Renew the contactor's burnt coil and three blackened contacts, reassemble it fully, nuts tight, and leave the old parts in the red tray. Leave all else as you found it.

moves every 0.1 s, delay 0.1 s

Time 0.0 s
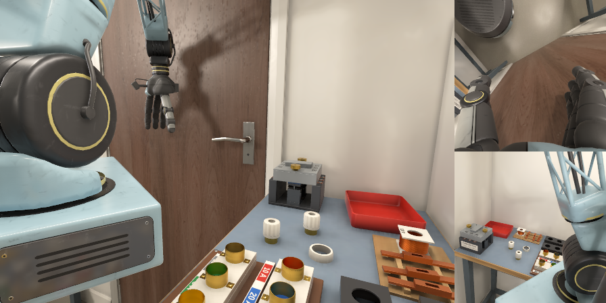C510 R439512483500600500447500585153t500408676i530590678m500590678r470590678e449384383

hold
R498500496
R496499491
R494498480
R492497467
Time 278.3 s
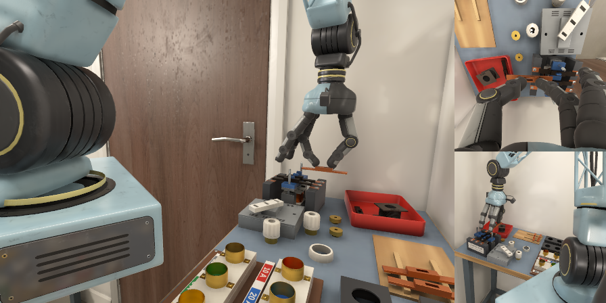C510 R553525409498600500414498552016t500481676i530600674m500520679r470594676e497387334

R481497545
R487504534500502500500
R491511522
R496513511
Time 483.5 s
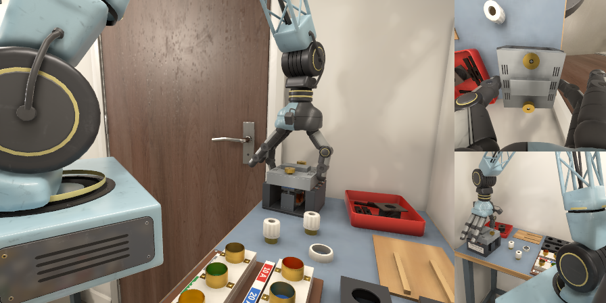C510 R544537416498600501416498554107t500433677i530613667m500564678r470615665e486385359

Ri500493505r500492505
Rr500492505
R502500503500499500500i500497502r500492505
R503500507500498500500i500500499r500492505
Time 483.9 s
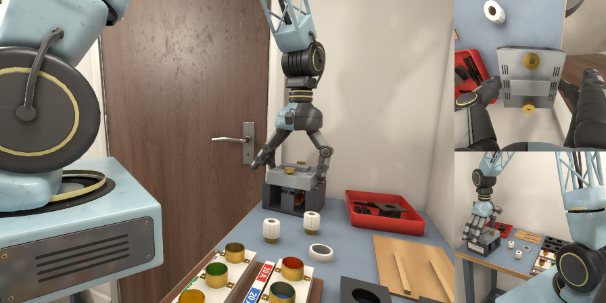C510 R544537416498600501416498554107t500433676i530607671m500564678r470606671e486385359

R506500511501497500500
R507500514501496500500i500499500
R507500514500496500500i500493504
R506499514500496500500
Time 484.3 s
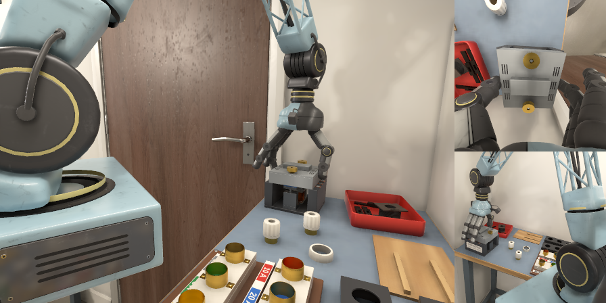C510 R547537420498600501414498550107t500433676i530605671m500563678r470600675e488387361

R506500514501496500500
R506500513501496500500i500496502
R506499512500496500500
R504499510500497499500
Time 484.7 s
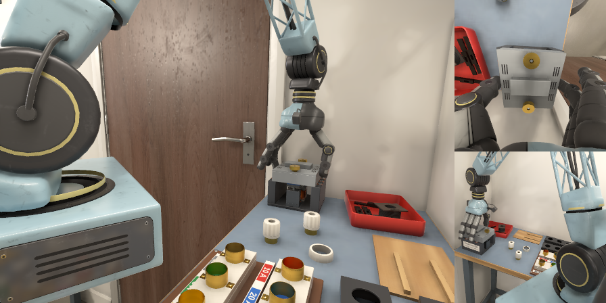C510 R549537425497600500411497545107t500433676i530598675m500563678r470600675e491389363

R502499507
Ri500498501
hold
hold
hold
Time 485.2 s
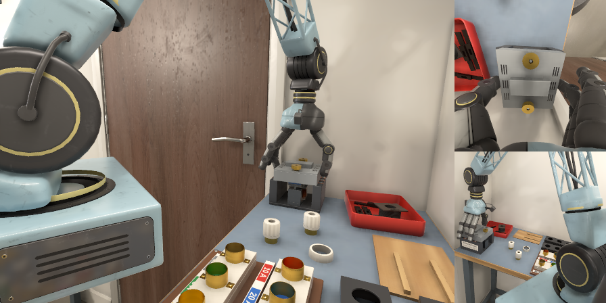C510 R550537426498600501411497545107t500432676i530597676m500562678r470600675e492389364

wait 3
Rt500508501m500489501
Rt500501500m500500501
Rt500499500m500501500
R500499500
Rt500499500m500500499
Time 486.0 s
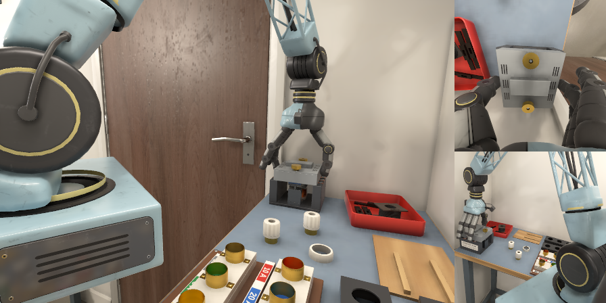C510 R550537426498600501410498545111t500430676i530597676m500565678r470600675e492389364

R500500500500500500500m500501500
R500497500t500498501m500502500
R500491499t500498501
R500481499t500497500i500505497m500502500r500505497e488493496
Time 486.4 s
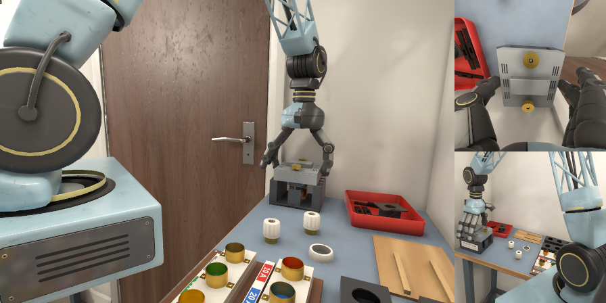C510 R550534426498600501411498545115t500428677i530597676m500566678r470600675e491388363

R499470499t500496500i500516491m500505500r500514491
R495463494t500492500i500517490m500509500r500519487
R488461482t500490500i500516489m500510500r500517488
R481461471i500511491r500512491
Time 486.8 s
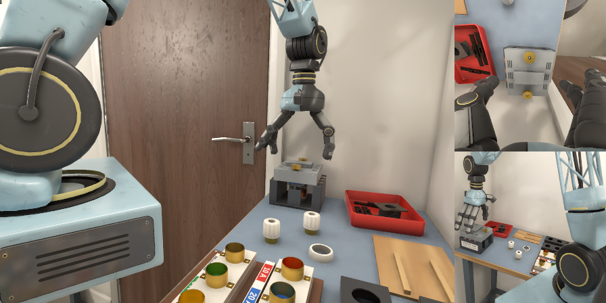C510 R547521423498600501410498545130t500421677i530613666m500574678r470617663e481383357

R475461465i500511491m500504500r500507494
R475464465t500500499
R478468468t500502499
R482474473t500503500r500504497
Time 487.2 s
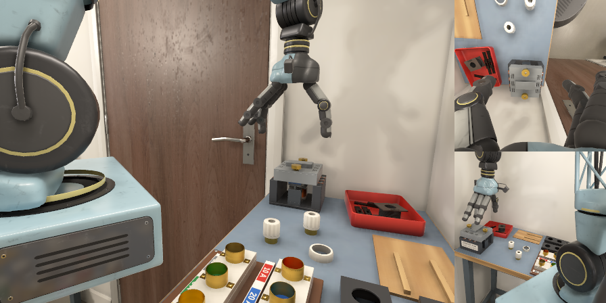C510 R537505409499600502410498545137t500418676i530624658m500578678r470621660e461375345

R485479478t500502500i500501499
R489485484t500501500r500503497
R493491490
R497495495
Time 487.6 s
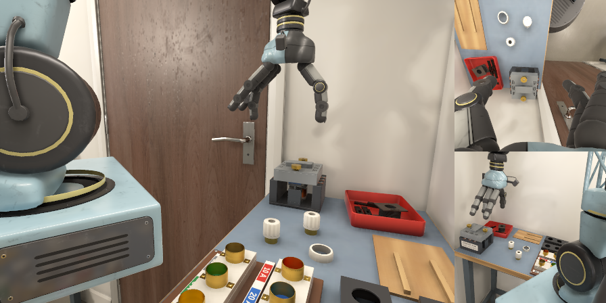C510 R532498401498600502410498544135t500420676i530624657m500578678r470625657e451373340

hold
hold
hold
hold
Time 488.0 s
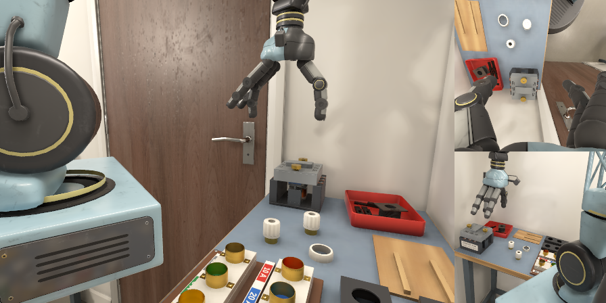C510 R532498401498600501410498545135t500420676i530625657m500578678r470625657e451373340

hold
hold
hold
hold
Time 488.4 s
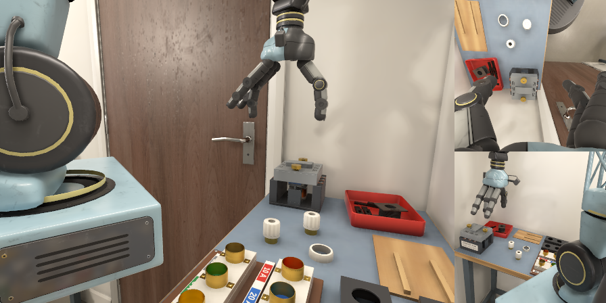C510 R532498401498600501410498545135t500420676i530625657m500578678r470625657e451373340

hold
hold
hold
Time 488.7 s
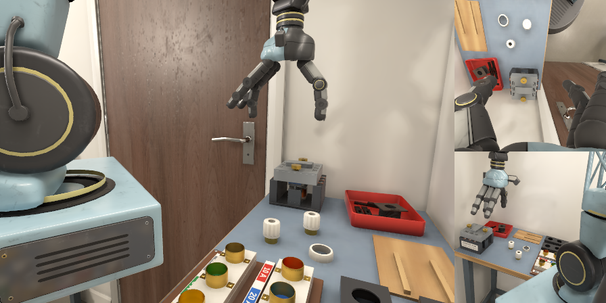C510 R532498401498600501410498545135t500420676i530625657m500578678r470625657e451373340

hold
hold
hold
hold
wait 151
done
